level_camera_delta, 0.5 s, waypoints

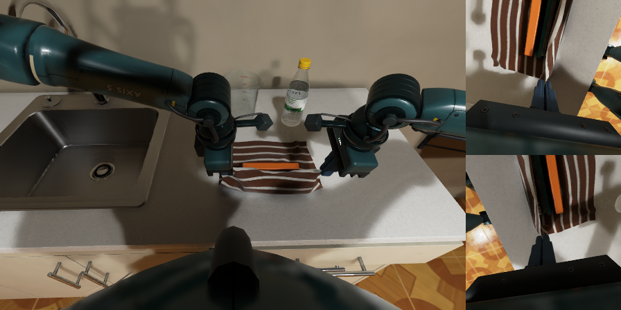R 210 389 307, -9 98 18, 0 -18 98, 2. L -16 391 311, 8 98 17, -1 17 -98, 2. Base. Head 0 48. Camera 1402, 0 74 67, 100 0 0

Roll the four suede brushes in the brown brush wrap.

R500492508495500500501 L500492508495500500501 B500500500 E500500
